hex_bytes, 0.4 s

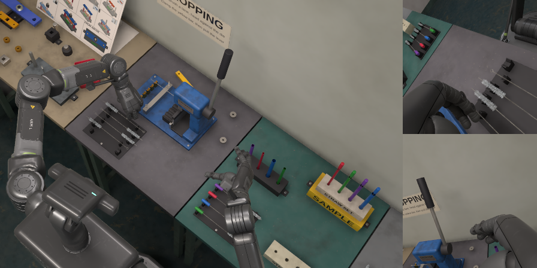R 130 1412 636, -53 55 65, 75 -5 66, 96, tips 15 -12 123, 21 106 124, 4 106 125, -13 107 122, -28 104 102. L -192 1707 970, -2 98 18, -53 -16 83, 15, tips 15 -32 124, 24 -63 125, 6 -62 125, -9 -40 66, -21 -39 60. Base. Camera 1799, 4 89 46, 100 -5 0

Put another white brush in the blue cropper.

800800800800800800000800800800800800800800800800800800800800800800A637F78705F1684DF8D70800800800800800800800800800800800800800800800800800800
